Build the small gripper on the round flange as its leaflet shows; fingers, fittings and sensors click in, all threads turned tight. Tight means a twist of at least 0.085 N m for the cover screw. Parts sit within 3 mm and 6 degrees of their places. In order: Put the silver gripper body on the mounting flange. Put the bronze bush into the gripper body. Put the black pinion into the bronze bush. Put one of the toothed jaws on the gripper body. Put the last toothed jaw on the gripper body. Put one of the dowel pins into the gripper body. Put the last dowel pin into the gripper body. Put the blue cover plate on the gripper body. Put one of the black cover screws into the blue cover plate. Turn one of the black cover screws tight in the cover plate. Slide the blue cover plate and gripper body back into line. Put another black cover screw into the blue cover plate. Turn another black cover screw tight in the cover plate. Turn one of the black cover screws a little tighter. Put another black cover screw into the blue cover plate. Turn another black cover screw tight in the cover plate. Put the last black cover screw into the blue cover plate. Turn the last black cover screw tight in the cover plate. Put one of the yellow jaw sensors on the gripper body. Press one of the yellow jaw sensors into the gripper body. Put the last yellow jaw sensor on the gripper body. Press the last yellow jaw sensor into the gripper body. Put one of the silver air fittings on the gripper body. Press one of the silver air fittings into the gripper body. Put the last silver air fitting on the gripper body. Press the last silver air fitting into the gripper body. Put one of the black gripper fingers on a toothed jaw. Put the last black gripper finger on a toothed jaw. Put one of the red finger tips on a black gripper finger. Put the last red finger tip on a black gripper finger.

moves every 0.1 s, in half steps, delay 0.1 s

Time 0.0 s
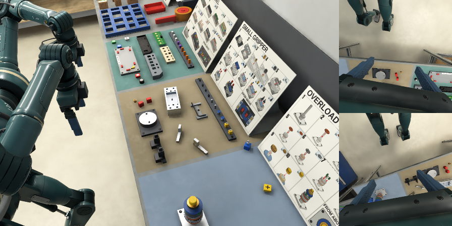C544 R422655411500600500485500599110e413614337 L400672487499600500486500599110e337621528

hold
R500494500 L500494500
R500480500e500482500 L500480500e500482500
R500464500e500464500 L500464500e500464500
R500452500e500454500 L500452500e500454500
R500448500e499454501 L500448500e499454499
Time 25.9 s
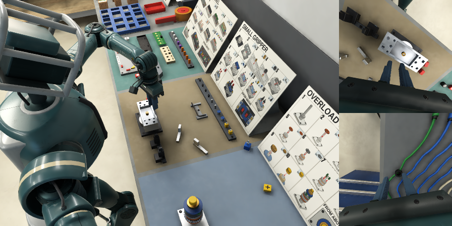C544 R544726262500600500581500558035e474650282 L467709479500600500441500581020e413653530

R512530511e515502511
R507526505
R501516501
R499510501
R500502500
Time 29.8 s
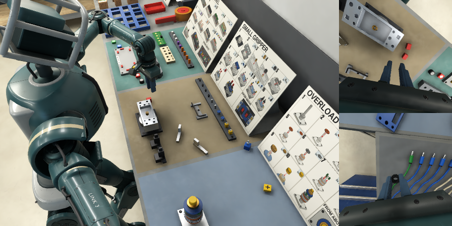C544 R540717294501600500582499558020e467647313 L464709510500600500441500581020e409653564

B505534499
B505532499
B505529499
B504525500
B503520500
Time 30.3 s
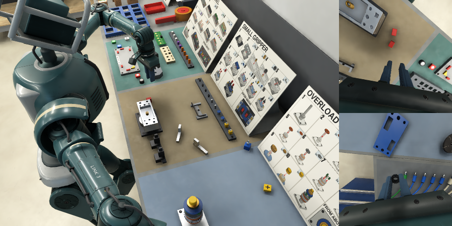C544 R537717311501600500582499557020e464647330 L462709527500600500442500581020e408653580

B502516500
B502511499
hold
hold
hold
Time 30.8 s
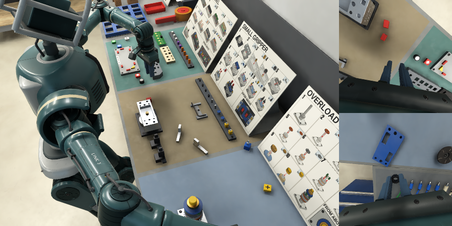C544 R536716317501600500582499557020e464647334 L461709533500600500442500581020e407653585

hold
hold
hold
hold
R497474508 L504500523
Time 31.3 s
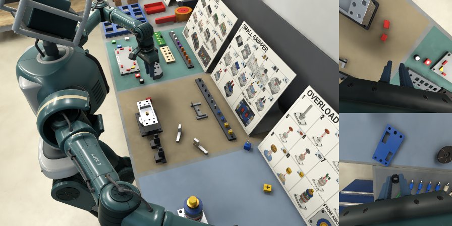C544 R536717317501600500582499557020e464647334 L461709532500600500442500581020e407653585

R492450521500496500500 L508500549
R477444550500492500500 L511500573
R464452577500488500500 L514500582
R458458594501486501500 L514498570
R456460598501484501500 L510498550
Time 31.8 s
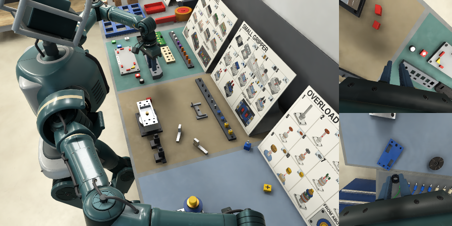C544 R531705329502600499578499563020e453647328 L464709548500600500442500581020e399652586

R456462598501484501500 L504500526
R455462597501486501500 L502500509
R455466599501486501500
R456474601501484501500
R454486602501484501500
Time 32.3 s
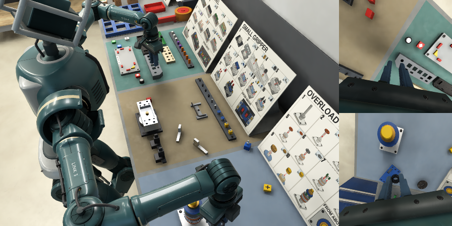C544 R519695354502600499569499573020e448648326 L465709552500600500442500581020e398652586

R453496604501484501500
R451502605501484501500
R451504608503484503500
R451508605503484503500e533478516 Le501500501
R451512605501482501500
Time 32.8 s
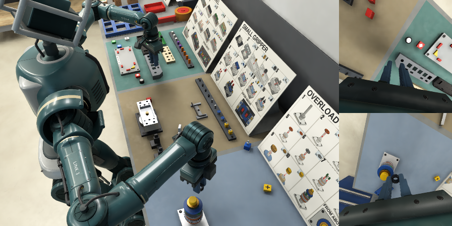C544 R506695381501600500557499582020e453645328 L465709552500600500442500581020e398652586

R453514604500484500500
R453518604501484501500
R456518604501484501500e567468548
R453518604501484501500e572464559
R454518602501484501500e574468568
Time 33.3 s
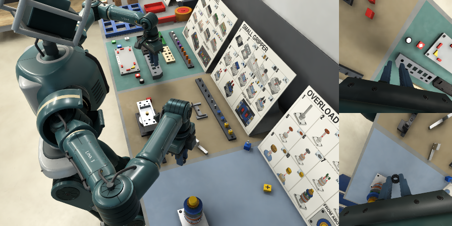C544 R495698406501600499546500589020e465639336 L465709552500600500442500581020e398653586

R453518604501484501500e576472580
R454518602503484500500e573476591
R454518605503484500500
R454520605501484501500
R453520604501484501500
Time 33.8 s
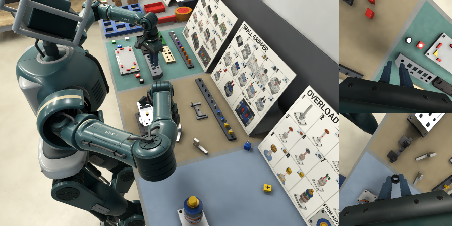C544 R482703432501600500532500595020e485632358 L465709552500600500442500581020e398653586

R453518604500484500500e546494627
R454518605500484500500e536498628
R454518605501484501500e524504629
R456520604503484500500
R454518602501484499500
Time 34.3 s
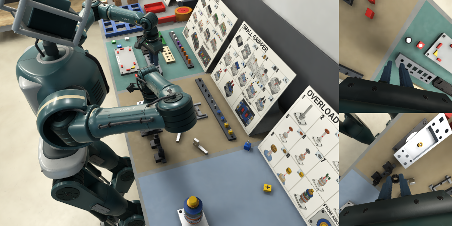C544 R468708462500600499517501599020e497632399 L465709552500600500442500581020e398652586

R458520597500486500500
R467526572501490501500
R482530543503492500500
R493520519
hold
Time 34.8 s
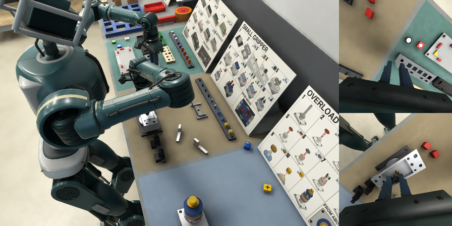C544 R460715480500600500507500600020e495637418 L465709552500600500442500581020e398652586

hold
hold
R499500499499496496500
R497502500498492491500
R496502501499488487500
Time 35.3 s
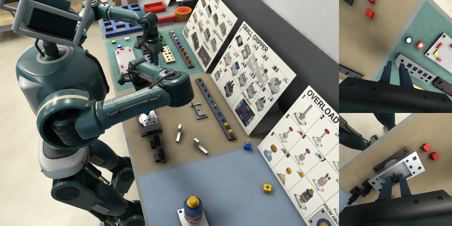C544 R459715481503600500504500600020e495636419 L465709552500600500442500581020e398652586

R496502501501486483500
R496500501501488486500
R497500500500492492500
R499504499
R500506500499498499500
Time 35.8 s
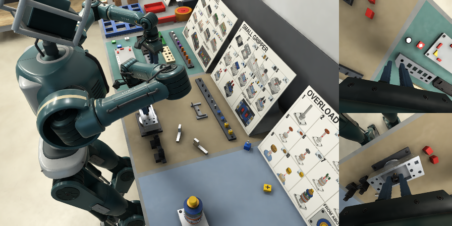C544 R458716481513599501495499600020e493634423 L465709552500600500442500581020e398652586

R501506501
R503502500
R504502499
hold
R503502500500500503500
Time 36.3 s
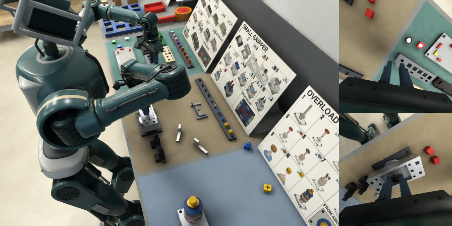C544 R459716481513599501494500600020e493635423 L465709552500600500442500581020e398652586

R504502499501500507500
R504504499499500511500
R503504500501500513500
R501502501499500514500
R501502501501500513500
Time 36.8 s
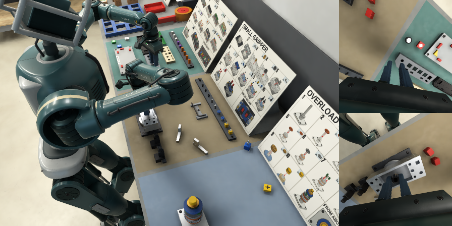C544 R459717481503600500494500600020e495637419 L465709552500600500442500581020e398652586

R500504500
R500504500500500503500
hold
hold
hold
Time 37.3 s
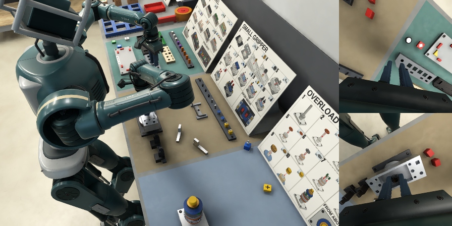C544 R459717481499600500494500600020e495639418 L465709552500600500442500581020e398652586

R500508500
R500516500e497498508
Re498500504
R500504500
L500500500
hold
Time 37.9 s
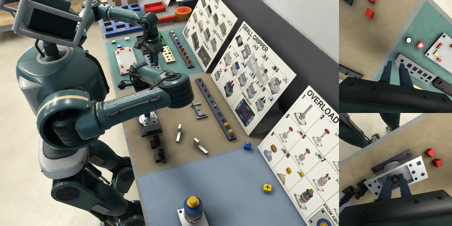C544 R459719481499600500494500600020e495639419 L465709552500600500442500581020e398653586

R500502500500500500510
R500502500500500500506
hold
hold
R499496499
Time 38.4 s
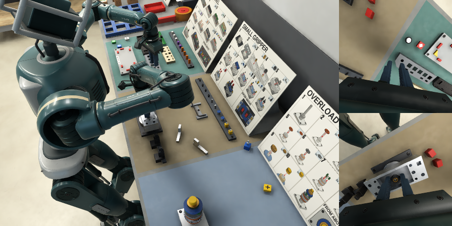C544 R459719481499600500494500600026e495639419 L465709552500600500442500581020e398653586

R503476497500502500500
R510458494500506500500
R533464476500518500500
R556480461500530500500
R569492452500538500500
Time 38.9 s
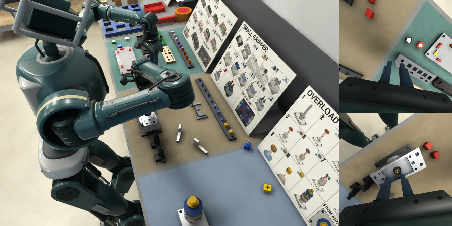C544 R465713476500600500507500600026e496635410 L465709552500600500442500581020e398653586

R572500449500538500500
R572504449500538500500
R571506450500538500500
R571510450497538500500e498502440
R571512450497538500500e495498446
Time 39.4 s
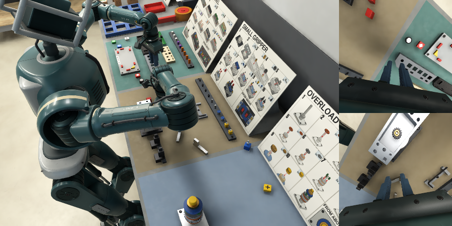C544 R485714463499600500541500591026e497636392 L465709552500600500442500581020e398653586

R572514449500540500500
R572516449500538500500
R570516449500538500500
R568516453499536499500
R555512462499530499500
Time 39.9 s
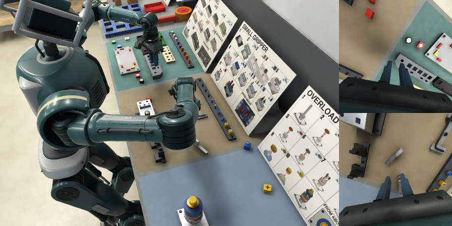C544 R503717450499600500570500572026e495638379 L465709552500600500442500581020e398653586

R540510473500522500500
R519504486
R506502495
hold
hold
R500520503
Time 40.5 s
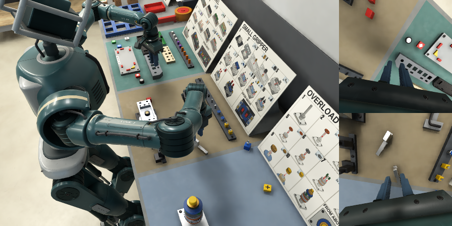C544 R509719446499600500576500565026e494639376 L465709552500600500442500581020e398653586

R500540506
R498548504
R500540500
R500526500
hold
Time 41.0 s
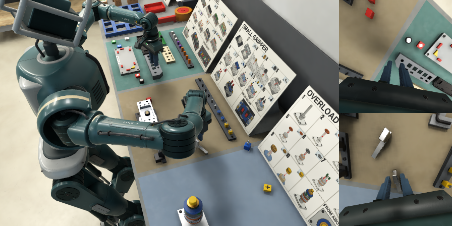C544 R509728447499600500576501565026e495644378 L465709552500600500442500581020e398653586

R500502500
R500500500500500500474
hold
hold
hold
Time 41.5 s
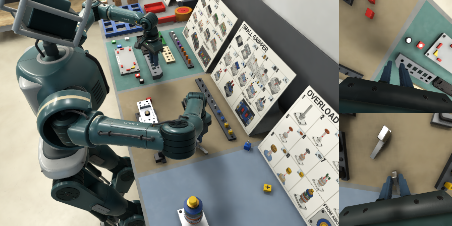C544 R509729447499600500576500565011e495645378 L465709552500600500442500581020e398653586

hold
hold
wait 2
R500482500
R500464500e497478497
R500454500e496470496
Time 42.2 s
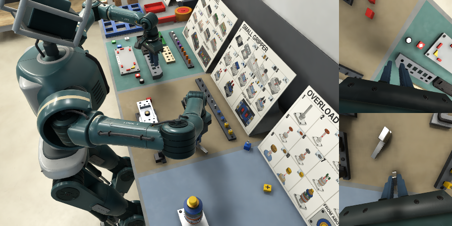C544 R509725447499600501576500565011e495642378 L465709552500600500442500581020e398653586

R496454501
R481448514500504500500
R460444527500510500500
R438452545499514499500
R420466555500518500500
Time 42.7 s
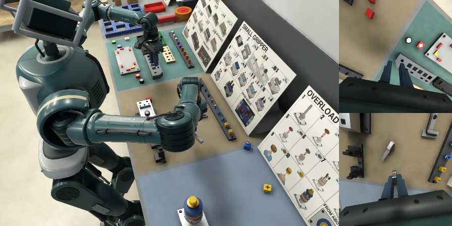C544 R501712452500600500580500560011e495635380 L465709552500600500442500581020e398653586

R413476562500518500500
R413482562500518500500
R413488562500518500500e504480574
R412494560501520501500e500482581
R410496561501520501500
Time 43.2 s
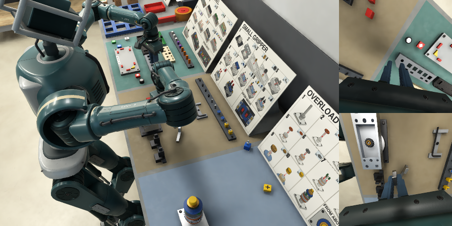C544 R477708468500600500589500545011e496630398 L465709552500600500442500581020e398653586

R410498561501520501500
R413500562500520500500
R417500558500518500500
R437508543500514500500
R460514527503508500500
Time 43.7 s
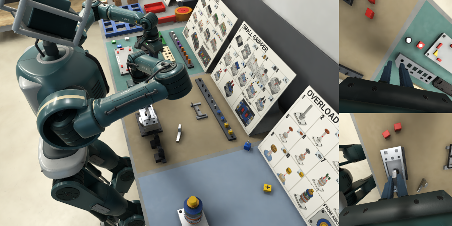C544 R456709483500600500595500530011e493629421 L465709552500600500442500581020e398653586

R484512512503504500500
R496504504
hold
hold
R501502499499500501500
R501504499
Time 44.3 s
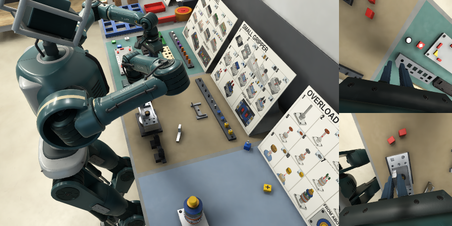C544 R453710484500600501596500528011e492630423 L465709552500600500442500581020e398653586

R501506499
R500508500
hold
hold
hold
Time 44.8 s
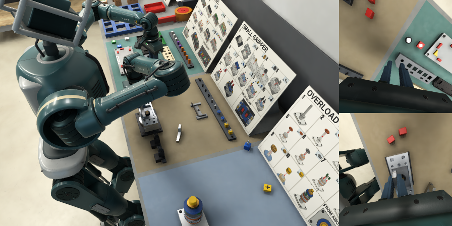C544 R454712484499600500596501528011e492632424 L465709552500600500442500581020e398653586

hold
R499500499
R500506497
R501512499
R500510500
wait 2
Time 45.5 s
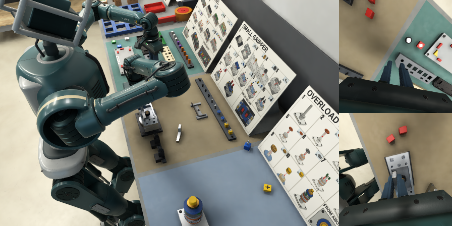C544 R454714484499600500596501528011e492632424 L465709552500600500442500581020e398653586

hold
R500508500
R501516501
R500514500
R500504500
hold
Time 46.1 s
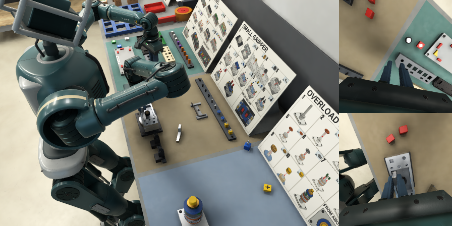C544 R454716484499600500596501528011e493634425 L465709552500600500442500581020e398653586

hold
R499502499
hold
R497500500
R497502500500500500510
R499502499500500500505
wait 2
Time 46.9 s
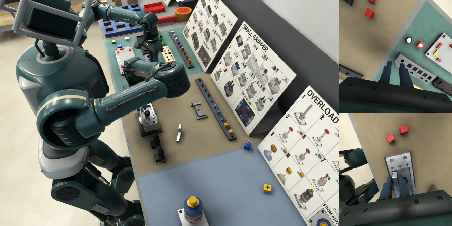C544 R453716484499600500596501528016e493634425 L465709552500600500442500581020e398653586

R500496500
R500482500
R503466497 L500500497500496500505
R510454481 L504502486500482500500
R521450460500500500505 L509504471500464500500
R534462433e512470417 L515504454500442500500e539500495
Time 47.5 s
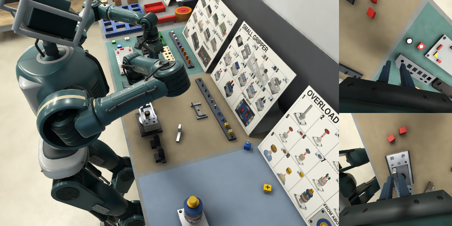C544 R455708481499600500596501528016e493629418 L466709551500600500435500576025e400653586

R543480413e512480396 L519506443500428500500e549500492
R547488402e507490384 L521506436500420500500
R547488402e498496381 L521506436500418500500
R547488402e489498379 L521506436500416497500
R548490404 L521508436500416497500
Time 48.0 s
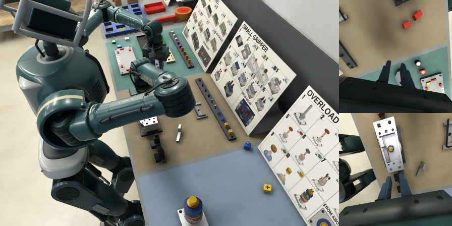C544 R466703458499600501596500528021e494626387 L471711535499600500402499518025e415654583

R548488404 L521508436500418500500
R548488404 L521506436500418500500
R547488402 L521506436499416499500
R547488402e440518393 L521508436499416499500
R547488405e435520403 L521508436499416499500
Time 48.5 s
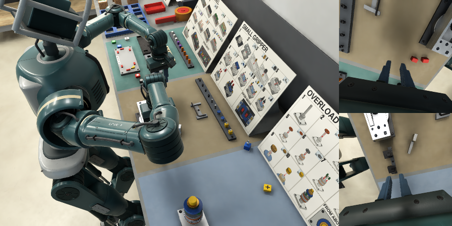C544 R479700432499600501596500528021e482630355 L476713518499600500416500445025e430658575

R548488404e430526412 L521506436501416499500
R548488404 L521506436501418499500
R548488404 L519506435500418500500
R550488402 L519506435499416499500
R550488402 L519508437499416499500
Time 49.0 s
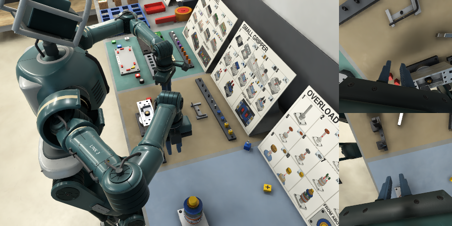C544 R492697407499600501596500528021e463639335 L481715501499600500477500403025e444662564

R551488404 L519508437500418500500
R551488404 L521506436500418500500
R549488405 L521506436501416499500
R545490409 L521506436500418497500
R537492427 L521506436499418499500
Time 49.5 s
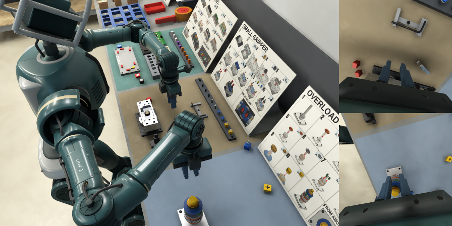C544 R505693382500600501596500528021e451646328 L486716484499600500550501414025e454666549

R526494448 L519508437500418500500e530508441
R514496474 L518510439500418500500
L518510442500424497500
L514510453499440499500
L510506469500458500500
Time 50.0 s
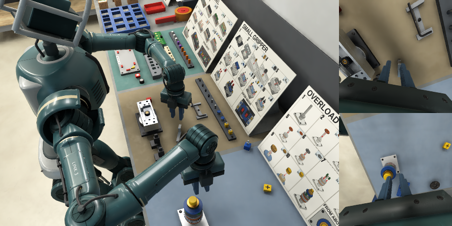C544 R510692372500600501596500528021e450647327 L491719468500600500595500468025e460669535

L505504485500478500500
hold
hold
hold
R501500499 L503522495499500499500
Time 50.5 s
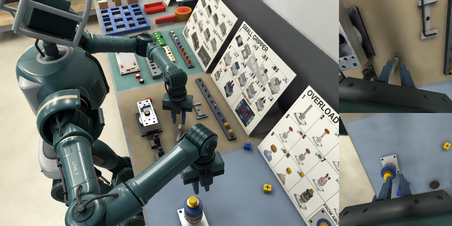C544 R510692372500600500596500528021e450647327 L492719465499600500598500481025e461670533

L505542490497498497500
R500500500 L503548492
L502540496
L500524500
L500510500
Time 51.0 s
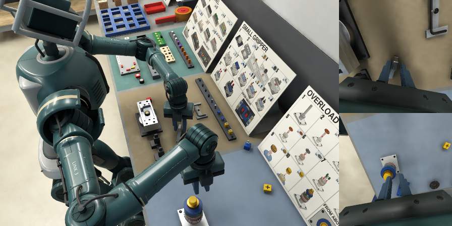C544 R510692372500600500596500528021e450647327 L493729463501600499598499482025e460674532

L500502500
hold
L500500500500500500475
hold
hold
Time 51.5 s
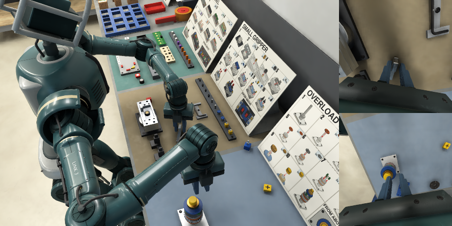C544 R510692372500600500596500528021e450647327 L493729463501600499598499482013e459675532

hold
hold
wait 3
L500472500500502500500
L497442500500508500500
L488414505500530500500
